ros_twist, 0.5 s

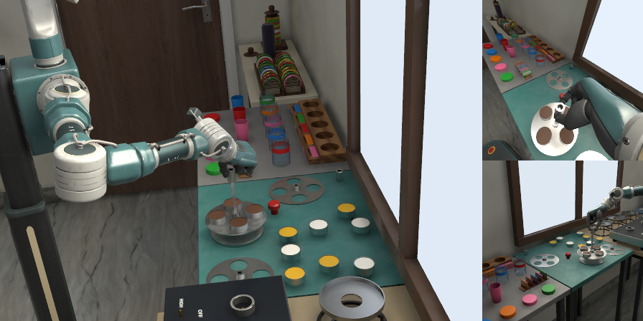R 421 -262 988, -11 46 -88, 97 25 1, 7, tips 16 31 124, 16 61 125, 7 45 63, -10 43 56, -22 41 51. Base. Camera 23 -1631 1745, 26 85 -46, 94 -34 -9

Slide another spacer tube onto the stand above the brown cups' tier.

twist: {linear: {x: 0.000, y: -0.001, z: -0.119}, angular: {x: 0.00, y: 0.00, z: 0.00}}
gripper: {position: 0.000}
thumb: {thumb_x: 0.000, thumb_y: 0.000, thumb_z: 0.000}
index: {index_x: 0.000, index_y: 0.000, index_z: 0.000}
middle: {middle_x: 0.000, middle_y: 0.000, middle_z: 0.000}
ring: {ring_x: 0.000, ring_y: 0.000, ring_z: 0.000}
little: {little_x: 0.000, little_y: 0.000, little_z: 0.000}
cmd_vel: {linear: {x: 0.000, y: 0.000}, angular: {z: 0.000}}
